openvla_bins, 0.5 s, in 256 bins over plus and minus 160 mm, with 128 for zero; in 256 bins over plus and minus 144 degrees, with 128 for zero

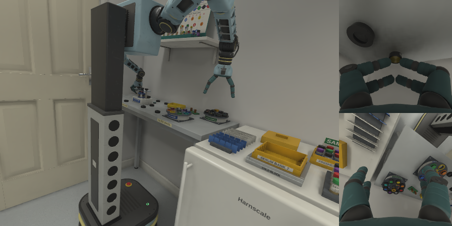R 242 -102 822, -7 91 41, -96 -18 23, 112, tips 19 -66 131, 19 66 131, -19 66 131, -19 -66 131. L -332 -204 1670, -30 77 57, -86 3 -50, 13, tips 19 14 109, 19 -15 110, -19 -10 106, -19 8 106. Base. Camera 1130, 11 -96 -25

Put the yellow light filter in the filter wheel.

128 128 128 128 128 128 255 128 128 128 128 128 128 128 128 128 128 128 128 197 119 50 126 146 132 0 128 125 126 128 132 125 128 132 126 128 124 126 128 128 128
